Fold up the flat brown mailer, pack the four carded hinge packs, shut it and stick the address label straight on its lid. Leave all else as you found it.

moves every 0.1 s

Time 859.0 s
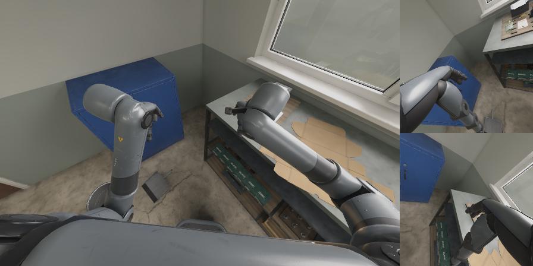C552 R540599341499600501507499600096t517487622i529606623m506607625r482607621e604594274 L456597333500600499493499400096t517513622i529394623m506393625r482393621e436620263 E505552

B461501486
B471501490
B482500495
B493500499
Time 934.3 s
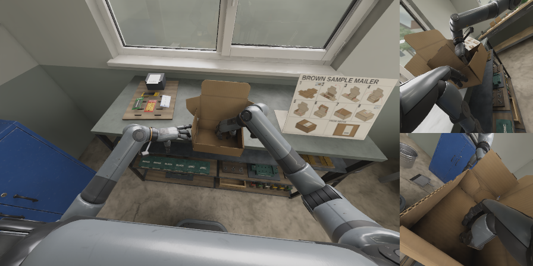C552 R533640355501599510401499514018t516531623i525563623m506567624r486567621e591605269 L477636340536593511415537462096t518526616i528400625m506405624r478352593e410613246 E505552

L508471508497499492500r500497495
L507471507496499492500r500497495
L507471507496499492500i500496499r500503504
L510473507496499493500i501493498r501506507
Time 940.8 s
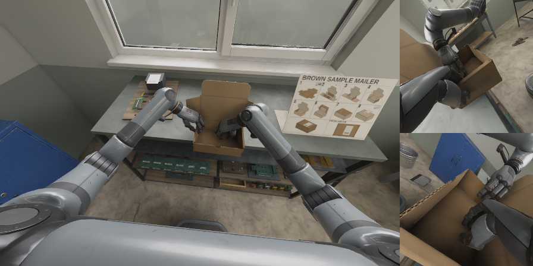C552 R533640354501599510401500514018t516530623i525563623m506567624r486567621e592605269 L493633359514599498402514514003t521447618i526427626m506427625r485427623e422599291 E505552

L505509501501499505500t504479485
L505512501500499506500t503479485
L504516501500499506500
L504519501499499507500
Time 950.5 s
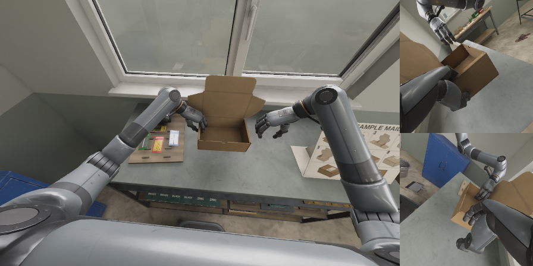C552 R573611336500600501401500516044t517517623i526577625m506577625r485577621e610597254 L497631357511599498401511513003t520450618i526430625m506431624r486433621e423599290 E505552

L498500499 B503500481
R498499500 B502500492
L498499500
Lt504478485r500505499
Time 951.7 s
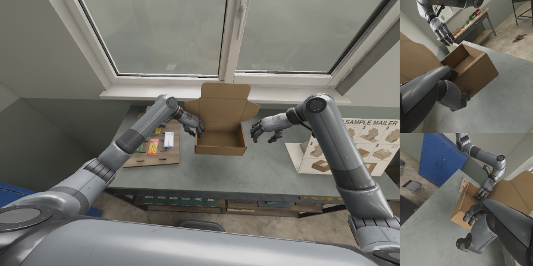C552 R568618333500600500401500517044t517517623i526577625m506577625r485577621e609600250 L492639353511599499401511511003t520450618i526430625m506431624r486433621e419602284 E505552

R485525490 L486526486500498500500
R487524491500501500500 L487526488500498500500
R493516494 L489524490500499501500
R497505498 L492521492500499502500
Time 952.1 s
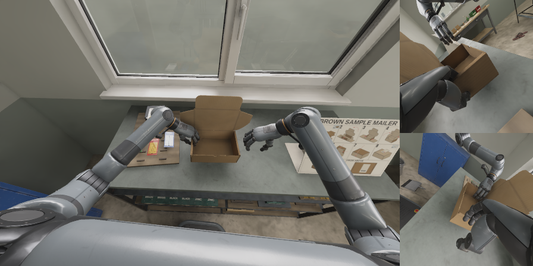C552 R563627330500600500402500518044t517517623i526577625m506577625r485577621e607603245 L487649348511599499401511508003t520450618i526430625m506431624r486433621e416606277 E505552

L495518495500499503500
L497515497501500504500
L500513499501500505500
L501511499500500505500
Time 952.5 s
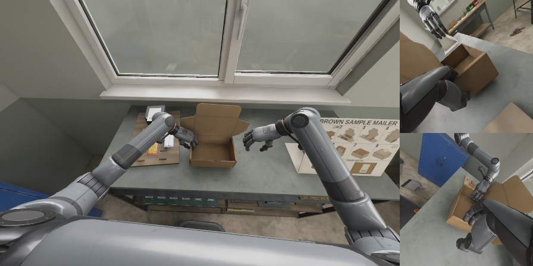C552 R563628330500600501402500518044t517517623i526577625m506577625r485577621e607603245 L485657346504600499400504508003t520450618i526430625m506431624r486433621e416607275 E505552

L501506500500500503500
hold
L499500500501500501500
hold
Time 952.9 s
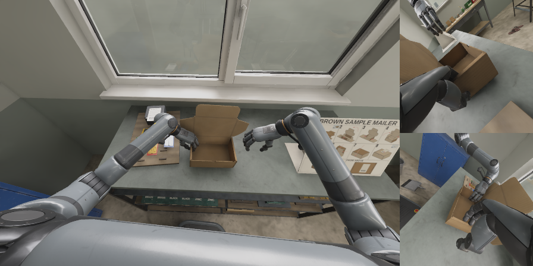C552 R563628330500600501402500518044t517517623i526577625m506577625r485577621e607603246 L485659346501600500400501508003t520450618i526430625m506431624r486433621e417607276 E505552

L500500500
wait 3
R500500501 L500501501
hold
hold
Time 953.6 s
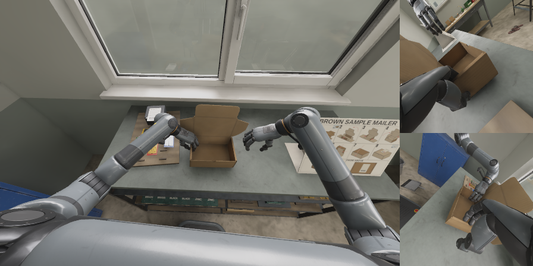C552 R563628330500600501402500518044t517517623i526577625m506577625r485577621e607603246 L485659347501600500400501508003t520450618i526430625m506431624r486433621e417607276 E505552

hold
Lt499514503i501488501m500491500r499490501
Lt503520504i501486501m500490501r499487502
Lt507527506m500490501r499487502
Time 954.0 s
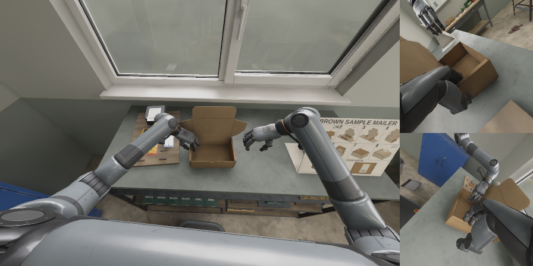C552 R563628330500600501402500518044t517517623i526577625m506577625r485577621e607603246 L485659347501600500400501508024t521462620i527420627m506423624r485423623e417607276 E505552

Lt504527504i501488499m500489500r499488500
Lt497528502i501492499m500489500r499491499
Lt493523501i501494499m500490500r499492498
Lt493515500i500498499r499494498
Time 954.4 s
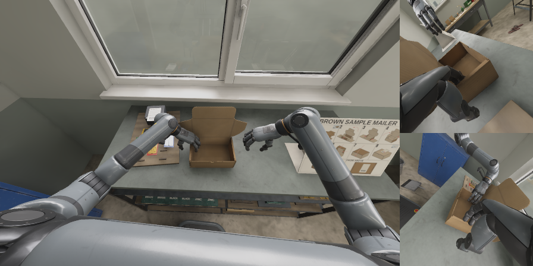C552 R563628330500600501402500518044t517517623i526577625m506577625r485577621e607603246 L485659347501600500400501508062t521490624i527410626m506412625r484413622e417607276 E505552

hold
hold
L500475500
L499452501499499500500
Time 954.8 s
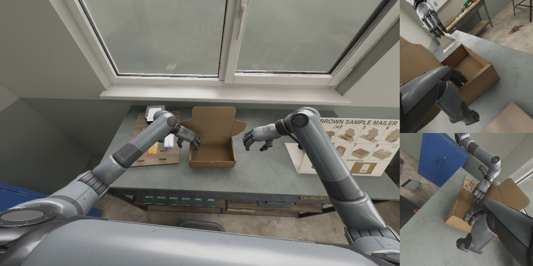C552 R563628330500600500402500518044t517517623i526577625m506577625r485577621e607603246 L485652347501600500400501508070t517497623i527410625m506410625r484410621e416606276 E505552

L490452505500498500500
L479466510500497500500
L465484518499494500500
L454498524499492500500
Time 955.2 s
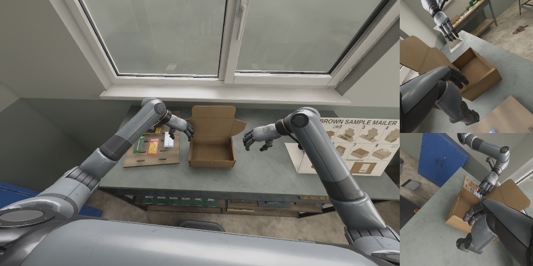C552 R563628330500600501402500518044t517517623i526577625m506577625r485577621e607603246 L474640352500600500400500501070t517497623i527410625m506410625r484410621e411601278 E505552

L450506526500491500500
L453509524500492501500
L465516518500494503500
L478525512500496506500
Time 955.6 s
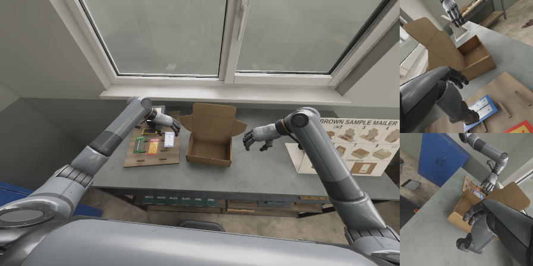C552 R563628330500600501402500518044t517517623i526577625m506577625r485577621e607603246 L457646361498600499400498490070t517497623i527410625m506410625r484410621e407599278 E505552

L490534505500498508500
L498536502501499508500
L501524500501500505500
hold
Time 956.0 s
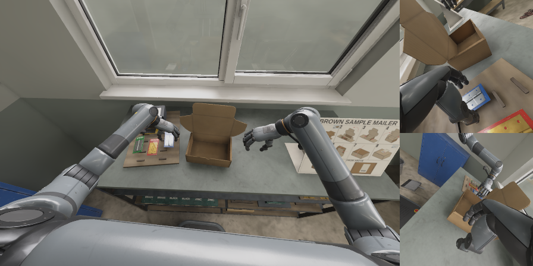C552 R563628330500600501402500518044t517517623i526577625m506577625r485577621e607603246 L455658362489599499401489489070t517497623i527410625m506410625r484410621e410600279 E505552

hold
hold
hold
L501500500
L501503500500500501500t500494500i500504500m500505500r500505500
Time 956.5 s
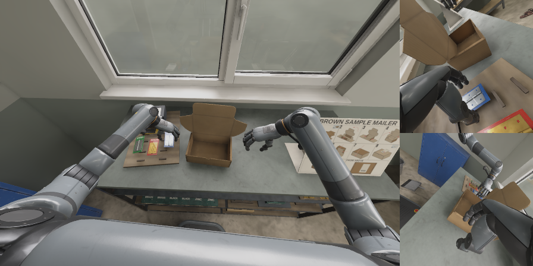C552 R563628330500600501402500518044t517517623i526577625m506577625r485577621e607603246 L455658362489599500401489489070t517497623i527410625m506410625r484410621e410600279 E505552

L500507500500500502500
L499511501499500503500t500494500i500504500m500505500r500505500
L499512502499499503500t500495500i500504500m500505500r500505500
L500509501500499503500t500495500i500505500m500505500r500505500
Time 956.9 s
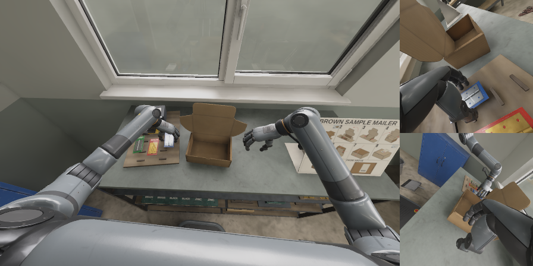C552 R563628330500600501402500518044t517517623i526577625m506577625r485577621e607603246 L454662362486599498402486489059t517490623i527415625m506415625r484415621e412600280 E505552

Lm500505500r500505500
Lt500496500i500505500m500505500r500505500
Lt500496500m500502500r500505500
Li500505500m500499500r500505500
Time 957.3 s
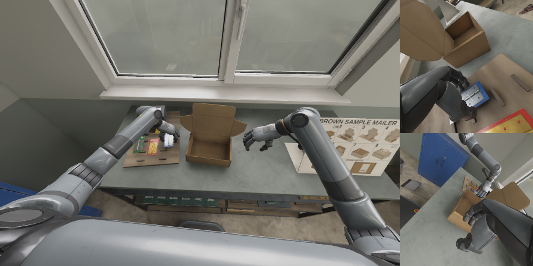C552 R563628330500600501402500518044t517517623i526577625m506577625r485577621e607603246 L455662363484599499402484488052t517487623i527418625m506420625r484421621e412601281 E505552

Lt500501500i500505500m500499500r500501500
Li500505500r500499500
Lt500497500i500502500m500502500r500501500
Lt500486498i500506499m500504499
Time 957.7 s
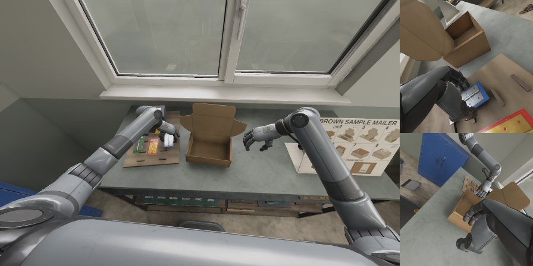C552 R563628330500600501402500518044t517517623i526577625m506577625r485577621e607603246 L455663362484599499402484488050t517487624i527420625m506420625r485421621e412601281 E505552

L498492500500500498500t501477497i499510499m500507499r500503500
L497475500500500493500t502476495i499513498m500507498r500504500
L498462498500502490500t502476495i499514498m500508498r500504499
L498460494500503490500i499515498m500509498r500504499
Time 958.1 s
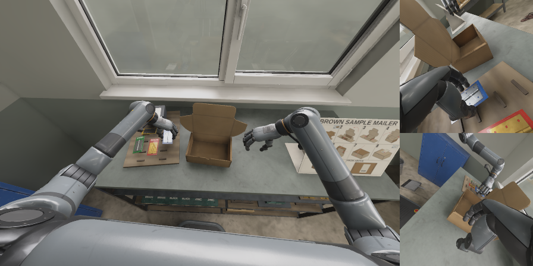C552 R563628330500600500402500518044t517517623i526577625m506577625r485577621e607603246 L454654362493600499401493489047t517483623i527421625m506420625r485423621e409599279 E505552

R500500499 L498466485500508492500r500504499
L497476473500516496500r500502500
L507485468499518498500
L525490472499513499500
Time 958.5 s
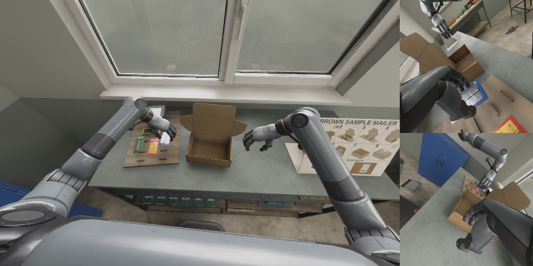C552 R563628330500600501402500518044t517517623i526577625m506577625r485577621e607603246 L455642353500600500400500508046t516484623i526421625m506420625r485424620e403598275 E505552

L530494481499507500500
L518498491
R501500500
L499500500
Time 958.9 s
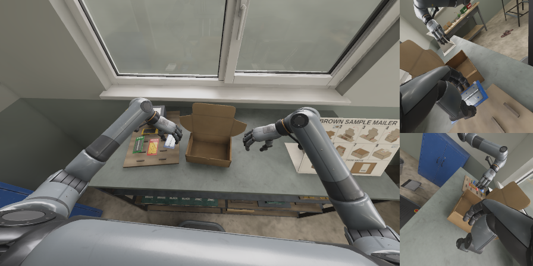C552 R563628330500600501402500518044t517517623i526577625m506577625r485577621e607603246 L463641348500600500401500514046t517483623i526421625m506420625r485424621e404599274 E505552

hold
hold
R500500500 L525499498
L550498497t503476495m500509498r500502500
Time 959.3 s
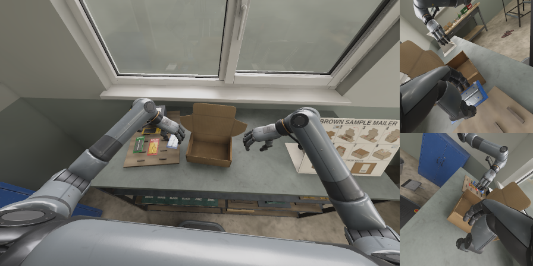C552 R563628330500600501402500518044t517517623i526577625m506577625r485577621e607603246 L467641348501600499401501514046t516484623i526421625m506420625r485425621e406599275 E505552

L561498495
L560500494
L559501492
L559501491
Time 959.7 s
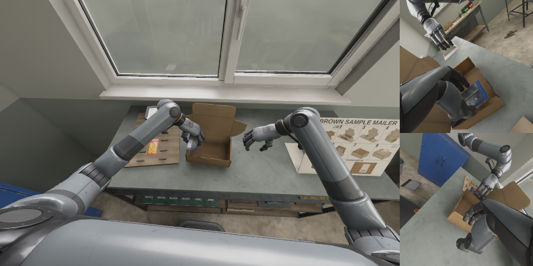C552 R563628330500600501402500518044t517517623i526577625m506577625r485577621e607603246 L492641345500600499401500514046t517484623i526421625m506420625r485425621e417603282 E505552

L559501491
L558502491
L552507492
L543513493
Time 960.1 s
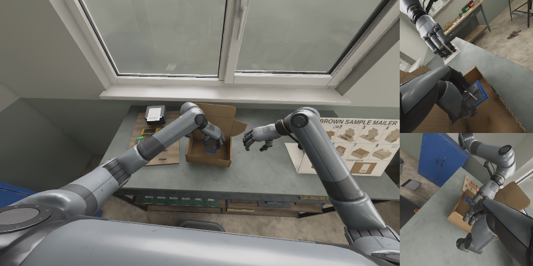C552 R563628330500600501402500518044t517517623i526577625m506577625r485577621e607603246 L516643342500600499401500514046t517484623i526421625m506420625r485425621e431605287 E505552

L527525496
L512536498
L502542500
L499542500
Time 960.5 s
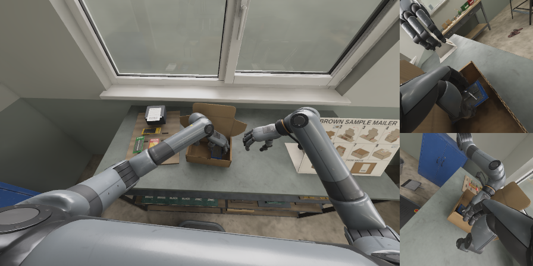C552 R563628330500600501402500518044t517517623i526577625m506577625r485577621e607603246 L524656341500600499401500514046t517484623i526421625m506420625r485425621e438607287 E505552

L499532499
L500519499
L500508500
hold
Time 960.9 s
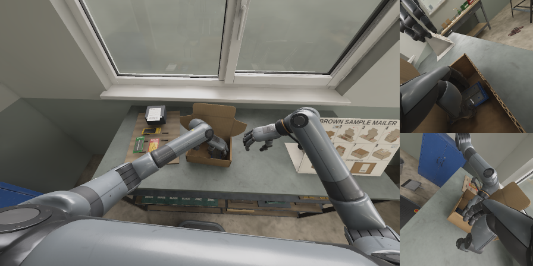C552 R563628330500600501402500518044t517517623i526577625m506577625r485577621e607603246 L525665341501600499401501514045t517483623i526422625m506422624r485425621e439608286 E505552

L498505500
hold
Lt502482497i499510499m500506499
L498504500t501494500i500503500m500502500r500501500
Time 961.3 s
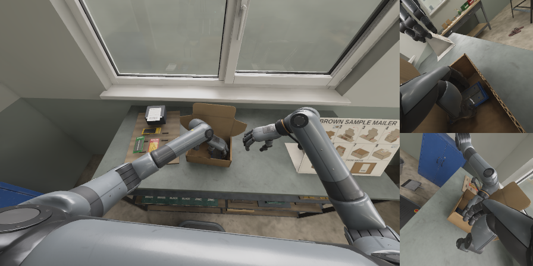C552 R563628330500600501402500518044t517517623i526577625m506577625r485577621e607603246 L525665341502600500401502514045t517484623i526422625m506421624r485425621e439608286 E505552

Lt500501500i500499500m500499500r500499500
L498503500t500501500i500499500r500498500
L498497500t500501500i500498500m500498500r500497500
L497477500t500502500i500498500m500497500r500496500e497499501
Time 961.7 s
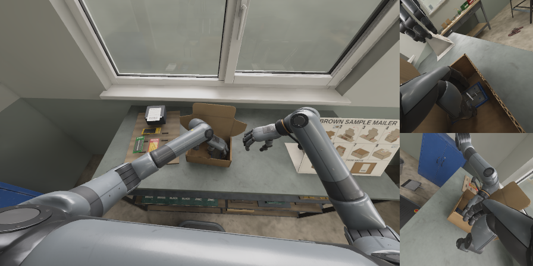C552 R563628330500600501402500518044t517517623i526577625m506577625r485577621e607603246 L524663341501600499401501514049t517486624i527420625m506420624r485423621e439608285 E505552

L497454501t500506500i501495500m500494500r499492500
L493446501t500511500i501490500m500489500r499488500
L486452502i501492500m500492500r499489500
L469469505
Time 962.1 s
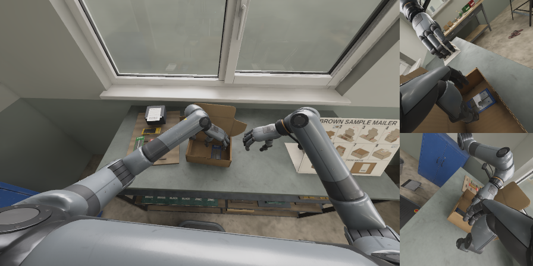C552 R563628330500600501402500518044t517517623i526577625m506577625r485577621e607603246 L520643342501600500401501514069t517495624i527411625m506410624r484411621e434606287 E505552

L451486509
L439497511
L435500511
L434501511
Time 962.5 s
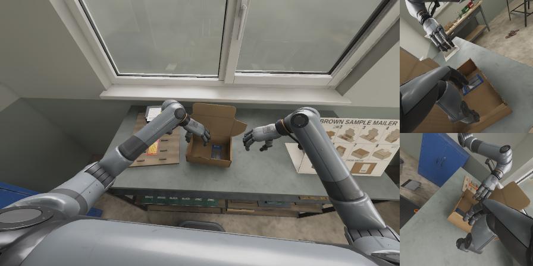C552 R563628330500600501402500518044t517517623i526577625m506577625r485577621e607603246 L494641346501600500401501514070t517497624i527410625m506410624r484410621e420604283 E505552

L435502511
L436503510500498500500
L435504508500496500500
L435505506500494500500
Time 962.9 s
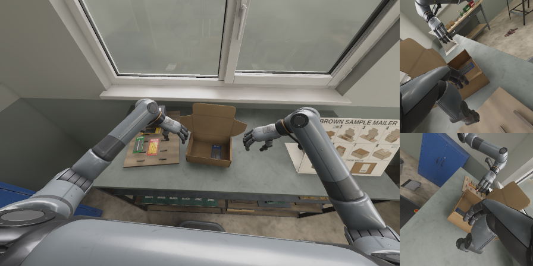C552 R563628330500600501402500518044t517517623i526577625m506577625r485577621e607603246 L466642349501600500401501510070t517497624i527410625m506410624r484410621e407600276 E505552

L435505505499493501500e479494482
L435505505499492501500
L435506505500492500500
L435506505500492500500
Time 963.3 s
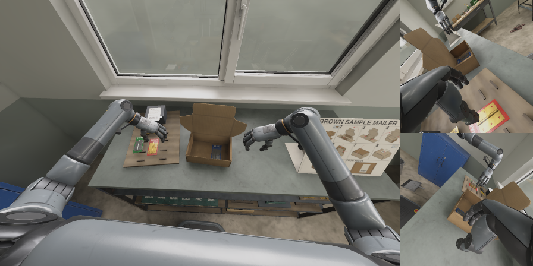C552 R563628330500600501402500518044t517517623i526577625m506577625r485577621e607603246 L437645351501600500400502498070t517497624i527410625m506410624r484410621e398597269 E505552

L436506505500493500500
L439508504500493499500
L446513504500494497500
L464525502500496492500
